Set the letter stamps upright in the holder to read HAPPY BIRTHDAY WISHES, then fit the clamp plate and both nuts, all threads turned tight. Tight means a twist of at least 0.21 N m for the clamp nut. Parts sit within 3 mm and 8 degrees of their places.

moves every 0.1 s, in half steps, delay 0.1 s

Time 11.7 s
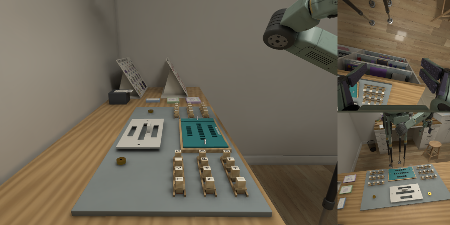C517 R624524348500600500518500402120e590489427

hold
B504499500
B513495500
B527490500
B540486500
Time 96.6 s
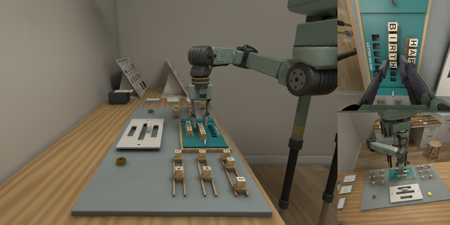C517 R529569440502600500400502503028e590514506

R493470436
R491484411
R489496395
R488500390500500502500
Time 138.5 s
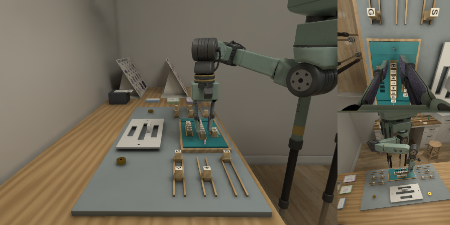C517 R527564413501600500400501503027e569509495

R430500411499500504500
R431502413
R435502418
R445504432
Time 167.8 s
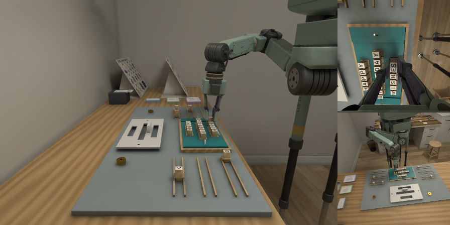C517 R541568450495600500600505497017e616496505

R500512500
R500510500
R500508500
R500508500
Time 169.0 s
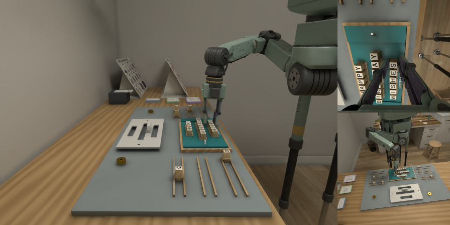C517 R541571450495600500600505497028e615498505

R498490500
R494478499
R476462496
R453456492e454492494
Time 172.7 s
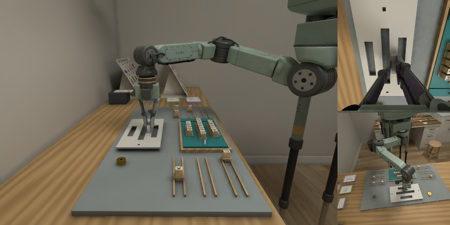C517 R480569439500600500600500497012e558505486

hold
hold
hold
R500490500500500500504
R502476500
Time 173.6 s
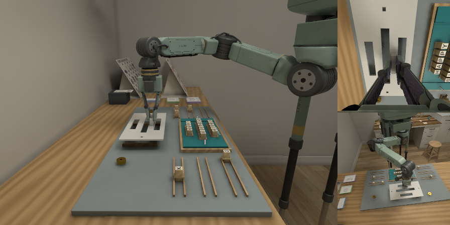C517 R485560439500600500600500497012e560501487

R614494499e577488547
R618498498e578494544
R622500496
R622500496
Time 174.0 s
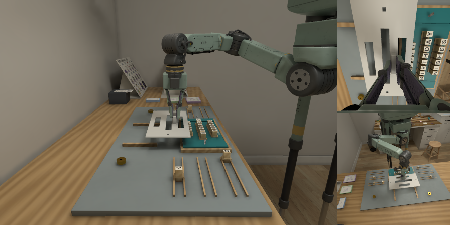C517 R508559438499600500600501497012e575498496

R618500498
R608502498
R575506498
R547508498
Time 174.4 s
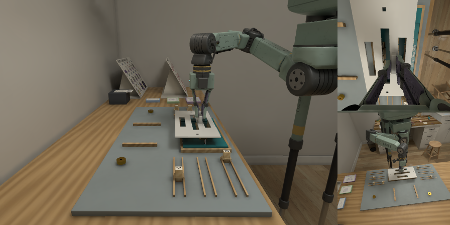C517 R531560438499600500600501497012e593495502

R518504499
hold
hold
hold
R500500500
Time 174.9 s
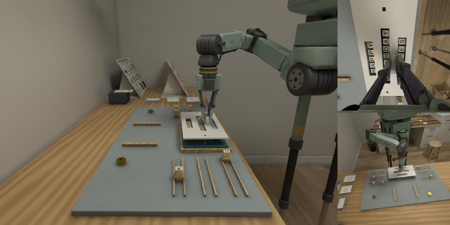C517 R535561437500600500600500497012e597496503

R500502500
R500506500
R500508500
R500510500
R500510500e497512504
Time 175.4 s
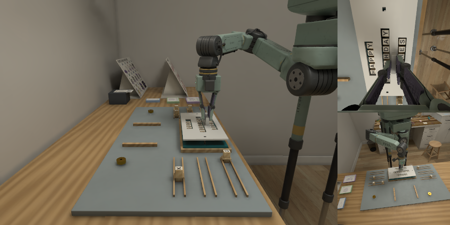C517 R535562437500600500600500497012e597496503

R500510500
R500510500
R500510500
R500510500
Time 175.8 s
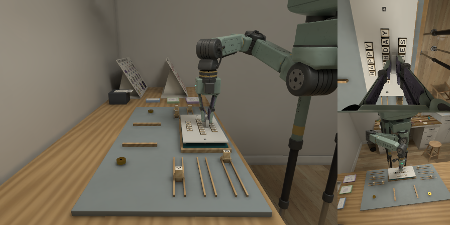C517 R535564438500600500600500497012e597498503

R500510500
R500508500
R500506500
hold
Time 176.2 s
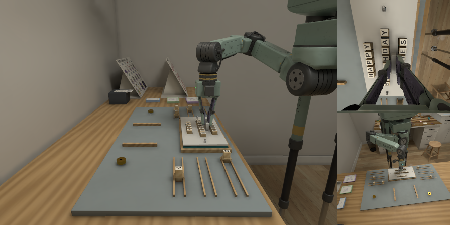C517 R535567437500600500600500497012e596499504

hold
R500500500
hold
R500502500500500500510
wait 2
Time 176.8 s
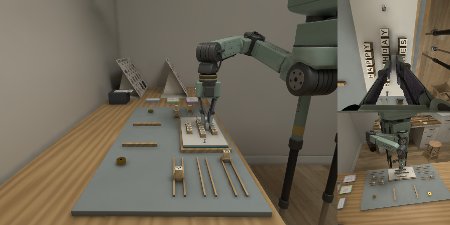C517 R535567437500600500600500497012e596499504

hold
R500498500
R500490500
R498480502500496500500
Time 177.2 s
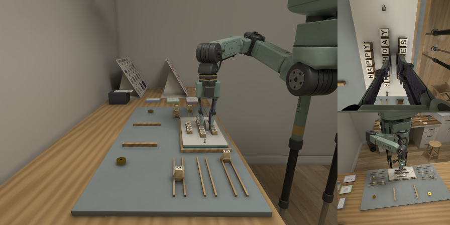C517 R535567437500600500600500497022e596499504

R489474514500484500500
R477476531500468500516
R457484554500446500500
R442494569500426500500
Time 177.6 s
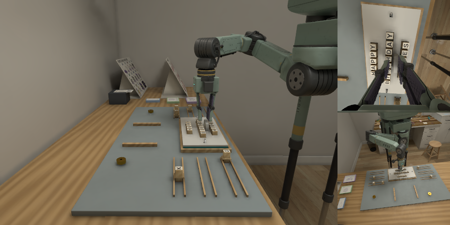C517 R533563440500600500600500509023e597499504

R436500579500416500500
R433502582502412502500
R433502582502412502500
R433500582502410500500
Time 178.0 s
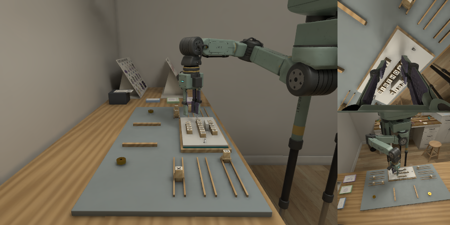C517 R520562456500600499579500561038e595507506

R431500584502410500500
R431500584502410502500
R433500582502412502500
R433500582502412502500
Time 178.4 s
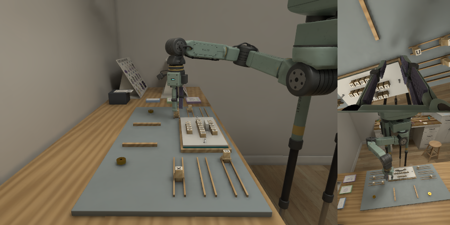C517 R506562473500600499528501596038e590512505

R431500584502410500500
R434502580502412500500
R432500582502412502500
R434502580502414502500
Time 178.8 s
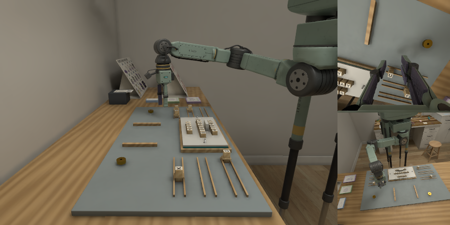C517 R492562490501600499465501594038e580515502

R434510580502414502500
R439520573502422502500
R455524553502442502500
R475522530504466503500
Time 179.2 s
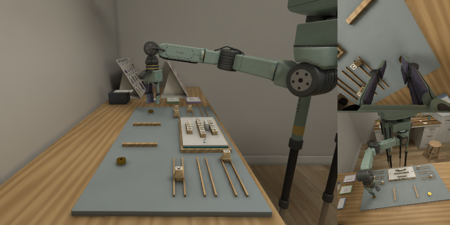C517 R480564507501600499419501558038e568516496

R488512512504484503500
R495504503
hold
hold
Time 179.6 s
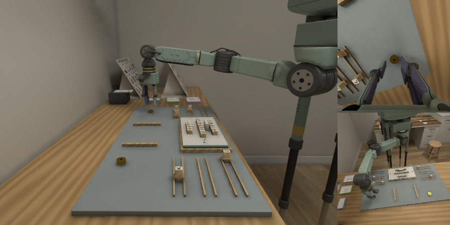C517 R476567510500600500410500544038e564517494

R500504500
R500512502
R500528502
R500540502
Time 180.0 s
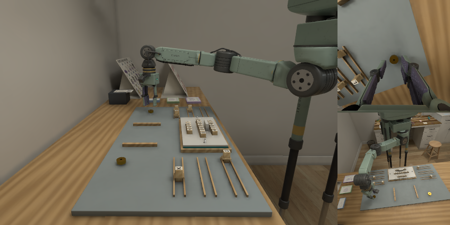C517 R476568511500600500410500545038e564518494

R500540500
R498532500
R500520500
hold
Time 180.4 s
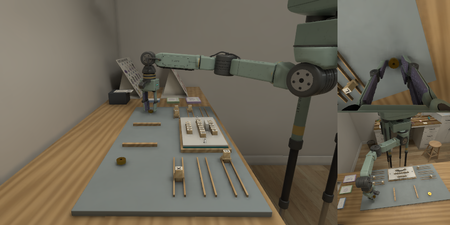C517 R476575511500600500410500545038e565521495

hold
R500500500500500500486
hold
hold
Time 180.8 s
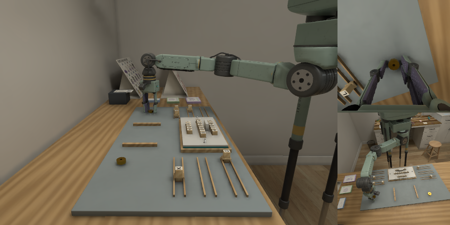C517 R476576511500600500410500545037e565522495

hold
R500498500500500500496
hold
hold
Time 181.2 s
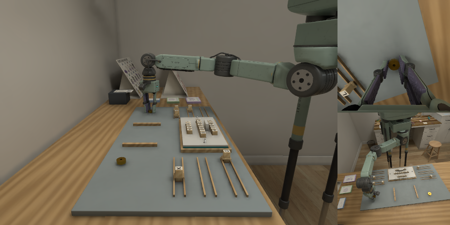C517 R476577511500600500410500545026e565522495

hold
R500490500
R500476498500498500500
R510454491500488500500
R523442482500472500500
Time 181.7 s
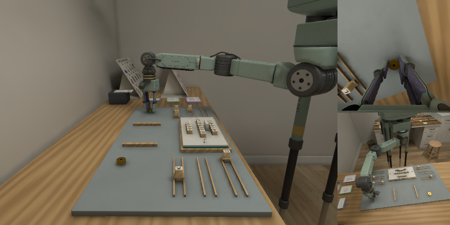C517 R476574511500600500410500544026e565521495

R548452466500446500500
R567472448498422500500
R579490438498408498500e577508539
R582498437498404498500
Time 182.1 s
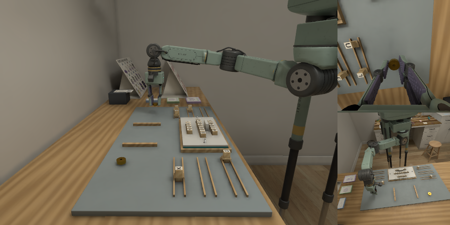C517 R485565504499600501401499510026e575517500

R584502435498404498500
R584502437498406498500
R582500437498404498500e566492519
R580500436498404498500e564482515
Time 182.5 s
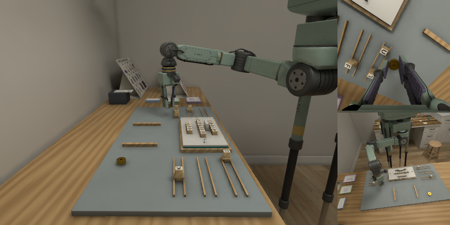C517 R502565491499600501417500445026e590519506

R582500437498404498500
R582502437498404498500
R580502436498406498500
R572502443500414498500
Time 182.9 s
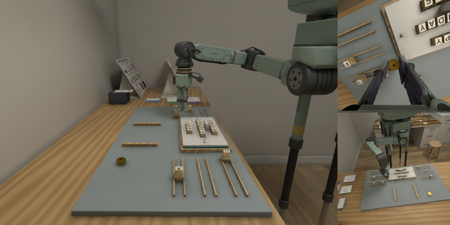C517 R519565478499600500470500404026e603518509

R552502458498438498500
R530504477498464498500
R512504490498484500500
hold
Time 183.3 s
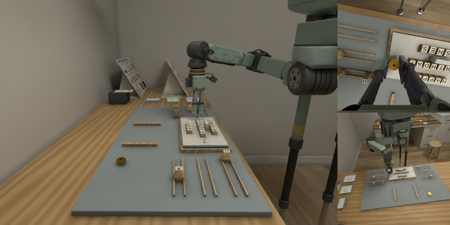C517 R530565469500600500516500401026e609520510

hold
R500500500
R500502500
R500504500
R500506500
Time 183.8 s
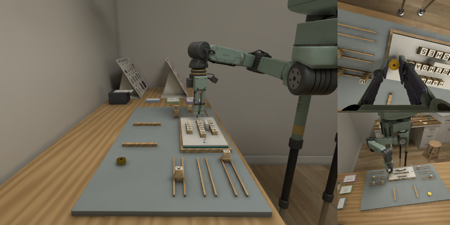C517 R530566468500600500518500402026e609521510

R500510500
R502512500
R502512500
R500512500
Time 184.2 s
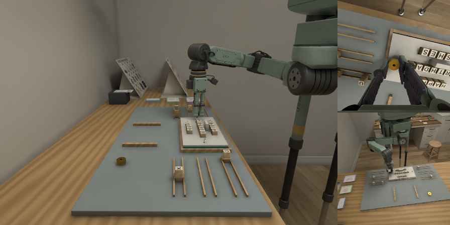C517 R530568468500600500518500402026e609522510

R500510500
R500508500
R500504500
hold
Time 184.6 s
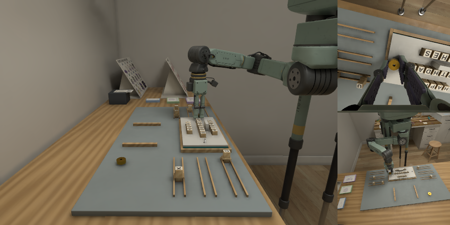C517 R530570468500600500518500402026e610523510

hold
R500502500500530500500
R500502500500564500500
R500502500500592500500
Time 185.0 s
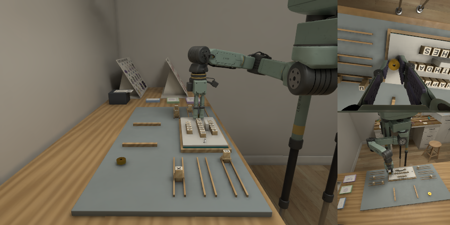C517 R531570468500600500504500400026e610522510

R500502500500608500500
R500502500500614500500
R500502500500616500500
R500502500500618500500
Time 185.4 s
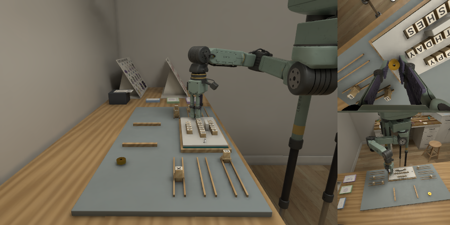C517 R531570468500600500434500425026e610519510

R500502500500618500500
R500502500500614500500
R500502500500616500500
R500502500500616500500
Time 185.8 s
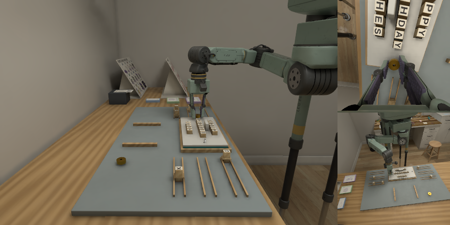C517 R531570468500600500400500498026e611514509

R500502500500618500500
R498502500500614500500
R498502500500616500500
R498502500500614500500
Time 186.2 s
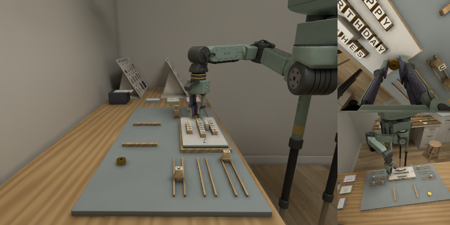C517 R531570468500600500431500573026e611508508

R498502500500614500500
R498502500500618502500
R498502500500618502500
R498502500500618500500
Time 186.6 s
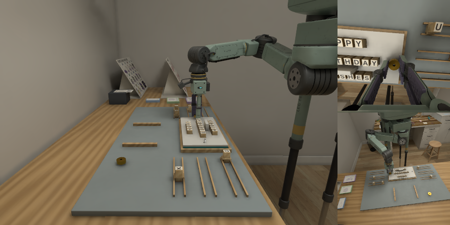C517 R530570468500600500508500600026e612502507

R498502500500614500500e499490496
R498502500500616500500e502506502
R500502500500614500500
R500502500500616500500e500498500
